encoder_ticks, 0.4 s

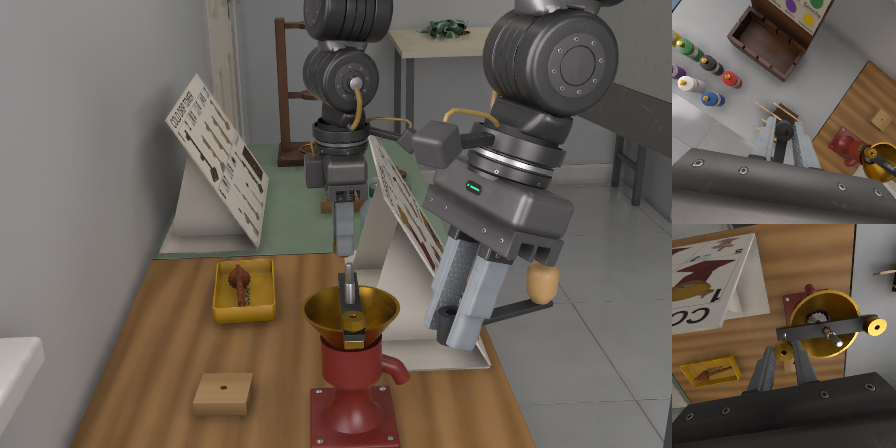R joints 110 8 -125 110 -54 8 -164, 465 -95 223, 1 0 -100, 12 99 0, 24. L joints 123 40 -124 133 -68 -10 9, 477 296 317, 35 7 -94, 19 -98 0, 23. Torso joints 782. Base. Camera 683 793 618, -21 -90 -38, -97 24 -3
3297,2142,626,3303,1435,2137,177,24,3446,2508,636,3564,1272,1933,2148,23,782,0,0,2048

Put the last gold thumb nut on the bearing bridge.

3282,2134,620,3303,1440,2122,164,0,3447,2509,636,3566,1272,1933,2149,0,783,0,0,2048
